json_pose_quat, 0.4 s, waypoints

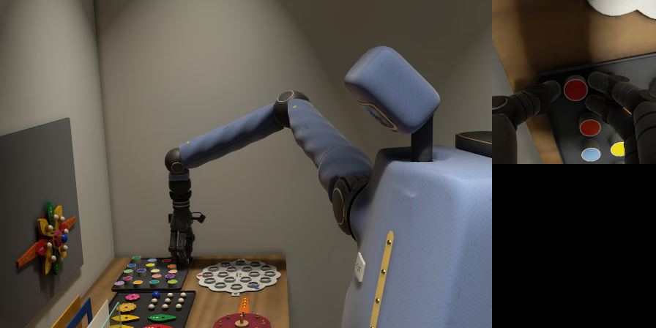R 473 -954 33, 0 -1 -100, 44 90 -1, 31, tips 0 -28 177, 15 26 178, -15 26 178. Base. Camera 522 941 707, -14 -97 -18, -99 15 -4
{"arm": {"position": [0.473, -0.954, 0.033], "rotation": [0.000, 0.227, 0.974, -0.004], "gripper": 0.031, "thumb": [0.000, -0.028, 0.177], "index": [0.015, 0.026, 0.178], "middle": [-0.015, 0.026, 0.178]}, "base": [0.000, 0.000, 0.000]}

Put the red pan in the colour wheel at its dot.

{"arm": {"position": [0.473, -0.955, 0.032], "rotation": [0.001, 0.227, 0.974, -0.005], "gripper": 0.021, "thumb": [0.000, -0.022, 0.177], "index": [0.015, 0.021, 0.178], "middle": [-0.015, 0.021, 0.178]}}
